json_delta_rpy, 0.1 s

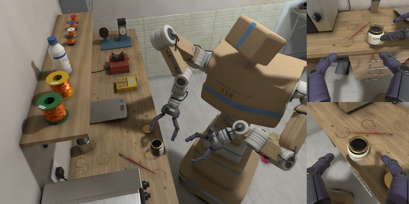R 439 -240 95, 76 6 -65, 7 -100 0, 104, tips 0 -60 146, 0 60 147. L 450 -76 102, 58 -66 -47, -75 -66 0, 92, tips 0 55 146, 0 -54 147. Camera 983 125 978, -56 -42 -71, -57 82 -3

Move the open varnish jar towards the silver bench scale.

{"right": {"position": {"x": 1.5, "y": 0.1, "z": -1.7}, "rotation": {"roll": 0.0, "pitch": 0.2, "yaw": -0.5}, "grip": 0.73, "thumb": {"thumb_x": 0.0, "thumb_y": 3.0, "thumb_z": 0.0}, "index": {"index_x": 0.0, "index_y": -5.5, "index_z": 0.0}}, "left": {"grip": 0.74}}
